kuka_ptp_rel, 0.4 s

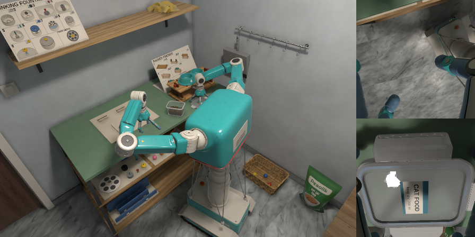R joints 59 87 -65 121 -92 76 18, 380 -376 12, 0 0 -100, -86 -52 0, 126, tips 0 -84 116, 84 0 116, 0 85 116, -84 0 116. L joints 94 78 -57 120 -64 102 -7, 367 266 238, 0 -1 -100, 27 -96 1, 66, tips 0 40 120, 95 0 110, 0 -40 120, -95 0 110. Torso joints 348. Base. Camera -463 985 1167, 48 -60 -64, -82 -57 -7

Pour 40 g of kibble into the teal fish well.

R: PTP_REL {A1 6.16, A2 3.83, A3 5.21, A4 0.70, A5 9.02, A6 7.61, A7 -0.41}
R: SET_thumb({thumb_x 0.0, thumb_y -1.0, thumb_z -0.5})
R: SET_index({index_x 2.2, index_y 0.0, index_z -1.0})
R: SET_middle({middle_x 0.0, middle_y 1.2, middle_z -1.0})
R: SET_ring({ring_x -1.0, ring_y 0.0, ring_z -0.4})
L: GRIP(66.1)
